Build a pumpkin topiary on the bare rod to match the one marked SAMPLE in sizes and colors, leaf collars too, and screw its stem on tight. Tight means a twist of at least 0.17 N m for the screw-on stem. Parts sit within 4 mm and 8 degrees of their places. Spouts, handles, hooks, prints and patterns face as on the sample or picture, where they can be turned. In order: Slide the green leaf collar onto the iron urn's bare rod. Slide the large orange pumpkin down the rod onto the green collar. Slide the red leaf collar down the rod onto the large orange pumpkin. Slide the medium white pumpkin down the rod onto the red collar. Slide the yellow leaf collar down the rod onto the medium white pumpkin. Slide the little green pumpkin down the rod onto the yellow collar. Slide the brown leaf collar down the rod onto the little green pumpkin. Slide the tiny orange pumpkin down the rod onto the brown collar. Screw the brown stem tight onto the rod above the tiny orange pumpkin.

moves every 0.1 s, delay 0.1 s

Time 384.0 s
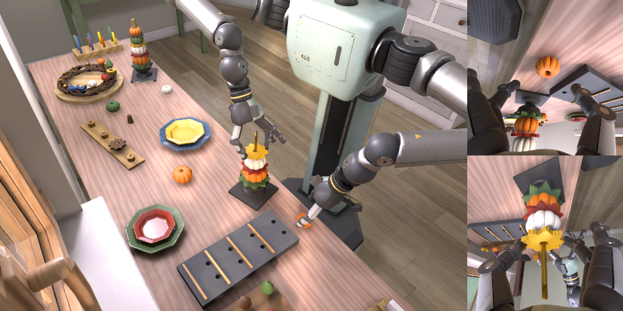C543 R514666431527587460584499554059t500458645i523578645m500535647r477583643e458585524 L549695400462591519455500411086t500553645i523397629m500450647r477398629e648612378

hold
R500500502
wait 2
Rt500505499m500493499
R500498502t500501500m500499500
Rt500499500m500501500
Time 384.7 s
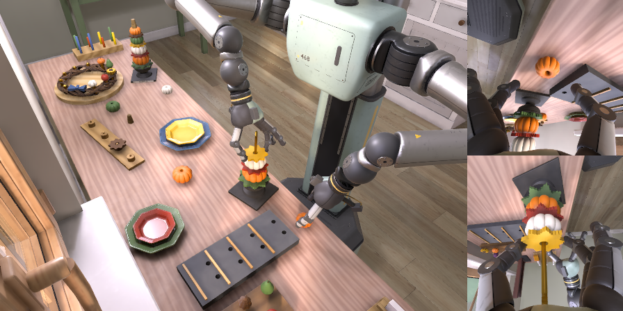C543 R514668431527587460584499554060t500458645i523578645m500536647r477583643e458587524 L549695400462591519455500411086t500553645i523397629m500450647r477398629e648612378

hold
R500498501t500499500m500501500
R499497502t500499500m500501500
R496495507t500495500i500502499m500505500r500501499
